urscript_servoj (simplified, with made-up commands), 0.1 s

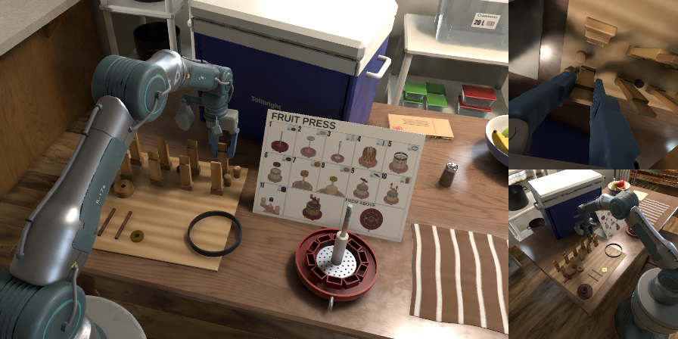R joints 17 53 69 0 58 -10, 691 -205 870, 0 0 -100, 13 99 0, 29. Torso joints 142. Base. Camera -298 -365 1706, 74 4 -67, 7 -100 2
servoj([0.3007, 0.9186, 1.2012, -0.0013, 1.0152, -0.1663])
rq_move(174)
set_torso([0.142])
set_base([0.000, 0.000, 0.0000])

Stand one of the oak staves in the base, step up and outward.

servoj([0.3018, 0.8717, 1.1783, -0.0013, 1.0834, -0.1674])
rq_move(255)
